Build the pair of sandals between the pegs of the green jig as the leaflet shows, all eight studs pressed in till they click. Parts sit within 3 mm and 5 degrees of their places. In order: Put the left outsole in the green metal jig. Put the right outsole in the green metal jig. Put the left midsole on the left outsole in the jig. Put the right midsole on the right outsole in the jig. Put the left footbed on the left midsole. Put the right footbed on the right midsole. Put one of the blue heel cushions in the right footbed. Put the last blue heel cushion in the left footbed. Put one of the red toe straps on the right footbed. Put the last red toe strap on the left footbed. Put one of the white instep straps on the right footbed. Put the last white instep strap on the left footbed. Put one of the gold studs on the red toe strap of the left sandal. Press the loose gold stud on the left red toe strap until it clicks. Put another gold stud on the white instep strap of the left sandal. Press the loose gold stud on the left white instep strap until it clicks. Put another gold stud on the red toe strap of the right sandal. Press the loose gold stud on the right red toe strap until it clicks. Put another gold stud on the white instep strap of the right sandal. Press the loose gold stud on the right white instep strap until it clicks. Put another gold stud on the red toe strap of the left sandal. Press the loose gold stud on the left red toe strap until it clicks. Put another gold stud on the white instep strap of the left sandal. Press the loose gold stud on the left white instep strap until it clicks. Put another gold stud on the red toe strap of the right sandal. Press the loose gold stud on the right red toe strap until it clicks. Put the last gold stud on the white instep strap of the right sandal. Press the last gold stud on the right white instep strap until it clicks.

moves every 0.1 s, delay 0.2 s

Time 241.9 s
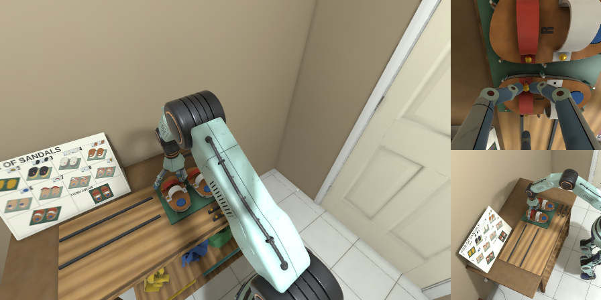C541 R445665392498600501507501400071t500486647i513507647m412551635e485550333

R500503500
hold
hold
hold
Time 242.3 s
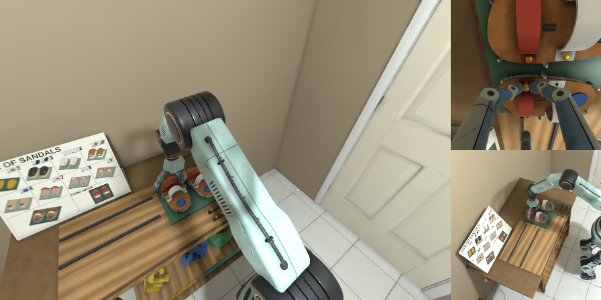C541 R444666392497600501507501400071t500486647i513507647m412551635e485551334

R501501499
hold
hold
R500500500
R500501500
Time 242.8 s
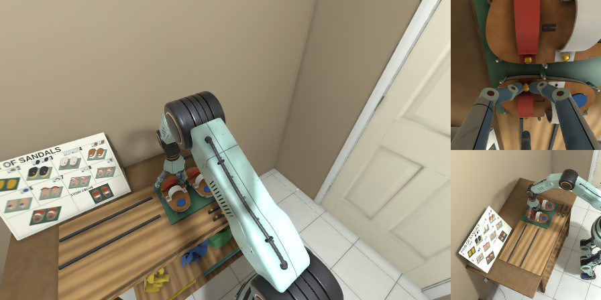C541 R445667392497600501507501400071t500486647i513507647m412551635e485551334

R500502500
R500502500
R500502500
R500502500
R500502500
